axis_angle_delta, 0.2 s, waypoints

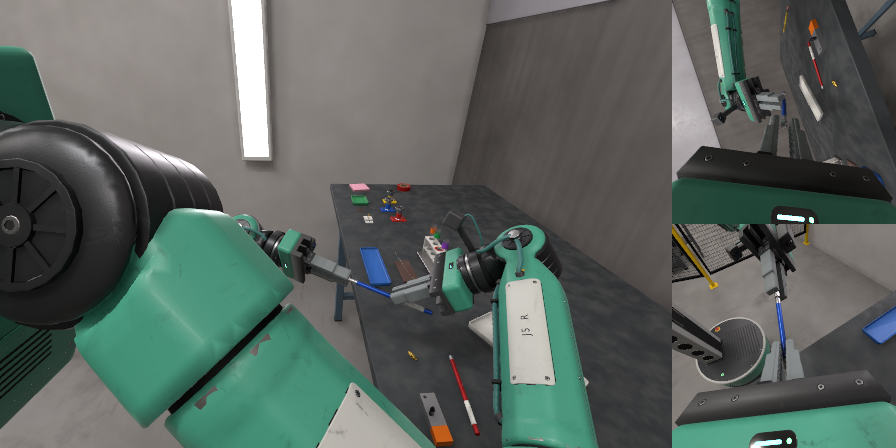R 360 -494 156, 22 77 -60, 97 -25 3, 7. L 386 -391 164, -24 -95 -18, 48 5 -88, 14. Camera -98 -409 517, 89 7 -45, 10 -99 5

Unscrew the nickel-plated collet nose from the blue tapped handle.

right position: 0.0 0.0 0.0; gripper: 0.0
left position: 0.0 0.0 0.0; rotation: 0.83 0.55 -0.10 0.2; gripper: 0.0
